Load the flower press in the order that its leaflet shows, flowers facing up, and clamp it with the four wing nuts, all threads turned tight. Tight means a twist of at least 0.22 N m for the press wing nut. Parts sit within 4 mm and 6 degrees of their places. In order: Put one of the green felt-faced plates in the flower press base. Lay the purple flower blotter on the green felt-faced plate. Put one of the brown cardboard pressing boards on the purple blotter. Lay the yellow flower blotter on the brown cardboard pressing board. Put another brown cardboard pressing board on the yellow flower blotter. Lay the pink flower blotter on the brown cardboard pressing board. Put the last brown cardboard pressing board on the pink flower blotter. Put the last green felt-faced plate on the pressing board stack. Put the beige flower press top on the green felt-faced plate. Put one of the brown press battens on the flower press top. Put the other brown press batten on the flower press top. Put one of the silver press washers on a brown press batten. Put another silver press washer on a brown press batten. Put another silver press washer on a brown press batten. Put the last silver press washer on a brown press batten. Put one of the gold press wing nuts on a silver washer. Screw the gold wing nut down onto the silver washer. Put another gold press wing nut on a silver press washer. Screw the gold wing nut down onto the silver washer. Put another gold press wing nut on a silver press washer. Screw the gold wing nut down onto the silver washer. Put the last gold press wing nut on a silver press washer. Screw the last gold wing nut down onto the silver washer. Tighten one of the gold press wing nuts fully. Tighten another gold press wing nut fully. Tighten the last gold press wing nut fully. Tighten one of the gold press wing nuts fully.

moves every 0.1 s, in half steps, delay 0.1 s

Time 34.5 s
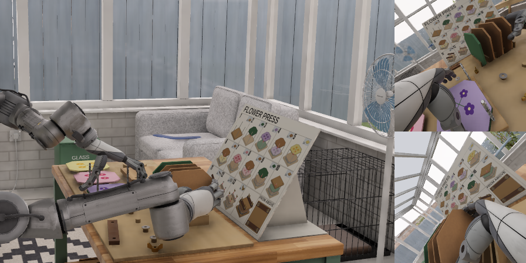C510 R496606628467501594594500533104t507478626i526623629m506619631r489622626e402600555 L446617665508599490407504464104t506535618i525363618m507363618r488363614e356576732

R496470500498500500500t497495497 L492406508e549446486
R494458502494500498500t497494497 L489406519e542444492
R496456500486500495500t497495497 L482428545
R498464500476500491500t497496497i500492503 L470464576500500502500
R496472502467500488500t497497497 L461488596
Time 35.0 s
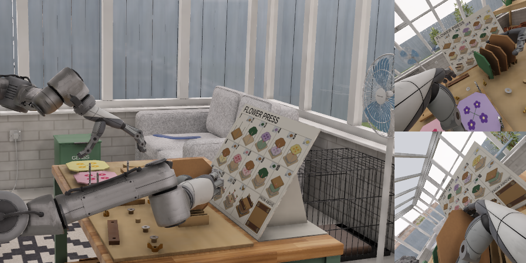C510 R496598627467508594594500533104t507477626i525622629m506619631r489621627e403599550 L443595672508599490407504464104t506535618i525363618m507363618r488363614e353565741

R496478504463500486500t497497497 L457498602e462480540
R496482504463500486500t497497497i499493503 L457502600500500502500e462478536
R496482502463500488500t497496497 L459504600e460478532
R496482502463500488500t497495497 L459508600500502502500
R496484504463500486500t497495497 L459514600
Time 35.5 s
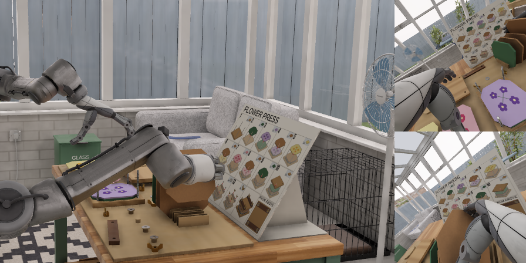C510 R497593627470542585594500533104t508479626i525623629m506619631r489621627e408592543 L432595698507599491406503465104t506535618i525363618m507363618r488363614e331560757

R496482506463500486500t497495497 L459520598
R494484506463500488500t497496497 L459524598502500502500
R494484508463500486500t497496497 L459528598e463480516
R494484508463500486500t497496497 L461528598e463478514
R493484510463500488500t497495497 L461532594
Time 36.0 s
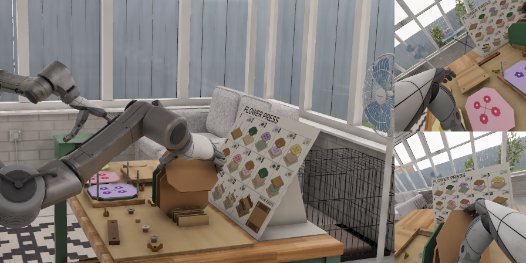C510 R497590628478572566594499533104t508479626i525623629m506619631r489621627e414583543 L422600725505600492406502466104t506535618i525363618m507363618r488363614e310553765

R491486510463500488500t497495497 L462540588
R487488513463498486500t497495497 L468556572500500502500
R485488517463498486500t497495497 L478574547
R477490525465500488500t497495497 L489566525
R464492536467500490500t497495497 L494534508
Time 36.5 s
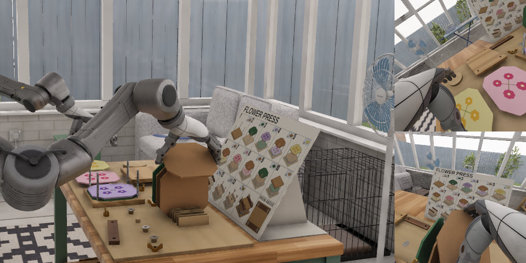C510 R494587629488592538594499533104t507478626i525622629m506619631r489621627e420575547 L414614743504600492406501466104t506535618i525363618m507363618r488363614e300555766

R444496549472500491500t497496497 L496510502
R427500562480500493500t497496497
R417504568486498495500t497496497
R416506572486498497500t497495497e499508522
R416506572486500497500t497495497
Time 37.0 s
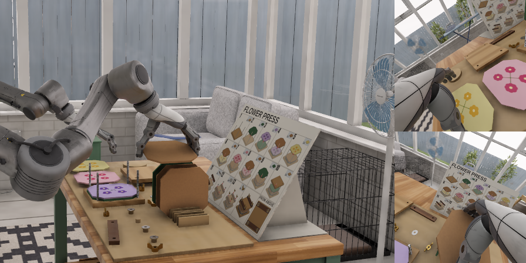C510 R478587643495598519594499533104t508479626i525623629m506619631r489621627e421575559 L414616743504600492406501466104t506535618i525363618m507363618r488363614e300556766

R418506572486500497500t497495497
R417504570486498497500t497495497
R417506570486498497500t497495497
R417508570488500497500t497495497
R419514568488500497500t497496497
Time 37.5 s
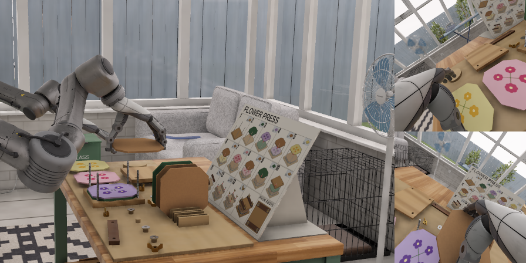C510 R456588662499600506594499533104t507478626i525622629m506619631r489621627e419576577 L414616743504600492406501466104t506535618i525363618m507363618r488363614e300556766

R433528555490498497500t497496497e489510523
R456552536494498498500t497496497e488522495
R477562519496500500500t497495497e487530477
R486560509t497495497e488532467
R492542506t497495497
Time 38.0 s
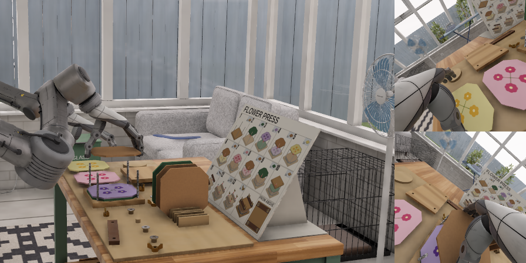C510 R444599672501600499594499533104t507478626i525622629m506619631r489621627e414581585 L414616743504600492406501466104t506535618i525363618m507363618r488363614e300556766

R496520504t497496497
Rt497496497
Rt497496497
Rt497495497
Rt497495497
Rt497495497
R498502502t497496497
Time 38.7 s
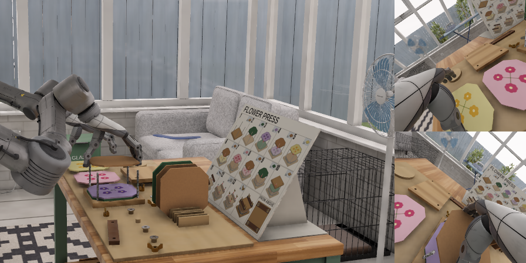C510 R443603672501600499594500533104t507478626i525622629m506619631r489621627e414582585 L414616743504600492406501466104t506535618i525363618m507363618r488363614e300556766

Rt497496497
Rt497496497
Rt497495497
Rt497495497
R500502502502500500500t497495497 L498504502t500499501i500503502m500502502r500501501
R498510500506500500500t497496497 L498516502t500496505i500505504m500505504r500504504
R498520498508500500500t497496497 L498528500t500498501i500502501m500501500
R498526500506500498500t497497497 L498534500t500493503i500505503m500503501
R498530502t497497497 L498536502t500498501i499500500m499500500
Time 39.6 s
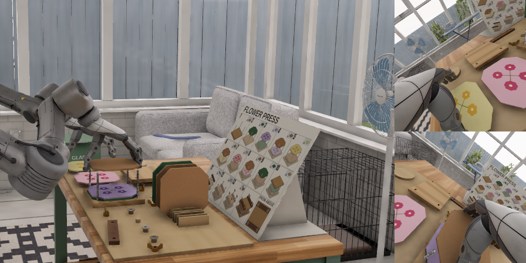C510 R443607672502600504594497533104t507477626i525622630m506619631r489621627e412585582 L414620743504600492406501466104t506532620i525368621m507366620r488367618e300559765

R496542502502500500500t497496497 L498534502t500496503i500502501m500502501
R496552502t497495497 L498530502t499495503i500502501m500502501
R498554502t497495497 L498518500t499495503
R498550502t497495497e496518462 L498508500t499496502
R498540500t497495497 Lt499499500r500505504e520500499
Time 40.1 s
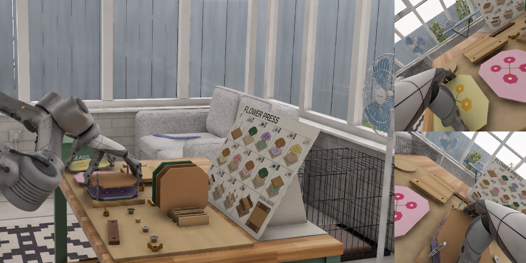C510 R443619672501600504594497533104t507478626i525622629m506619631r489621627e409590579 L414626743504600492406501466104t507525625i525371622m506369622r488367618e301563764

R500526500t497496497 Lt499507497i500497499m500499500r501500500
R498514502t497497497i500492503 Lt499508496r500499499
Rt497497497 L498504502t499506497
Rt497496497 Lt500501500
Rt497496497
R498504502t497497499i499494502 Lt500498502i500502501m500501501r500502501
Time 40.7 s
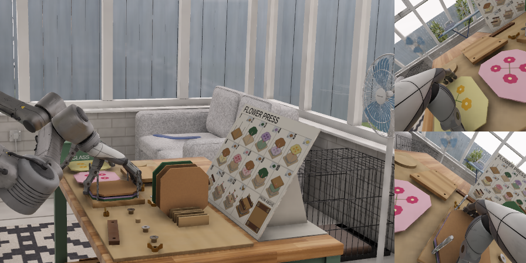C510 R443622672502600504594497533104t507477626i526622630m506620631r489621627e409591579 L414626743504600492406501466104t506531623i525368622m506368622r489367618e301562764

Rt499499500i500498501m500499500r500499500 Lt501494503i500505504m500504504r500505504
Rt500501500i500501500m500501500r500501500 Lt501490504i500509507m500508507r500508507
Rt500501500i500501499m500501499r500501499 Lt501488505i500511508m500510508r500510508
Ri500501499m500502499r500502499 Lt501493503m500511507r500505504
Rt500498499r500501499 Lt499501500i500502500m500499498r500502501
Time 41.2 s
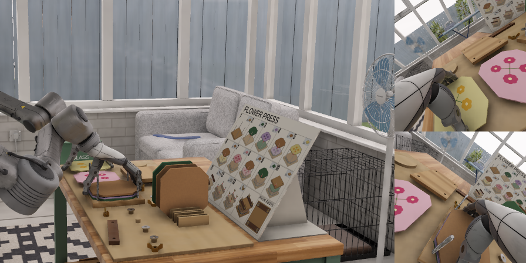C510 R443622672502600505594497533104t507476626i526624628m506622630r489622626e408591579 L414625743504600492406502466104t507524627i525375628m506376630r489376626e301562764

Rt499495498i500502498m500503498r500503498 Lt498500500i500503500r500503501
Rt499491495i500508493m500508494r500508494 Lt498499500m500498496
Rt499490490i499511490m500512491r500510492 Lt499497502i500505502m500503501
Rt499489489i499510491m500511491 Lt499493503i500505503r500502501
Rt499492491i499505495r500507494 Lt499493502
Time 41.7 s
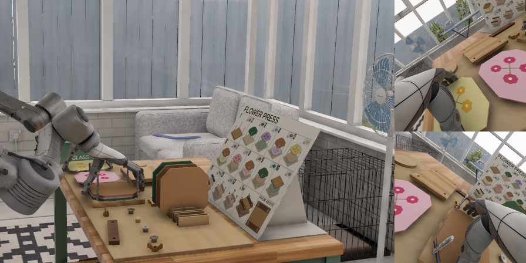C510 R443622672501600504594497533104t506470622i525635619m506634621r489632618e408591579 L414626743504600492406501466104t507524627i525377628m506377628r489378627e301562764

Ri500502499 Lt499493502
Rt500498498 Lt499494502m500501501r500502501
Rt500499499i500500501 Lt499494502i499506502m500503501
Lt499493502r500503501
Lt499493502
Lt499493503m500502501
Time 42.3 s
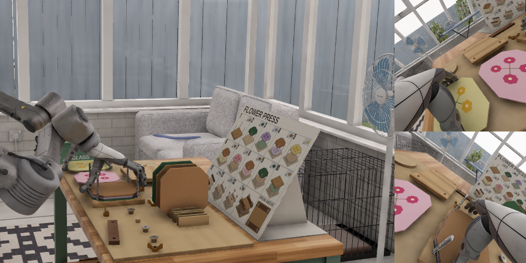C510 R443622672502600505594497533104t506467619i525636618m506636618r489637614e408591579 L414626743505600492406502466104t507523627i525378629m506378629r489379627e301562764

Lt499493503i500505502
Lt499493503
R498498502 Lt499492503
R498478502 L498502502t499493503
R498454502 L498500502t499493503
